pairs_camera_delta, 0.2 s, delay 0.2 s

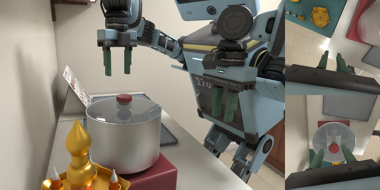R -76 -74 624, -2 97 26, 78 -15 60, 57. L 194 47 493, -3 96 28, -46 -26 85, 27. Base. Camera 1261, 2 -96 -28

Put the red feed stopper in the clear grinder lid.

R: position x=-9 y=-16 z=+7 rotation rx=+0.1 ry=+0.0 rz=+0.0 | L: position x=+0 y=+0 z=+0 | base forward=+0 left=+0 turn_left=+0.0
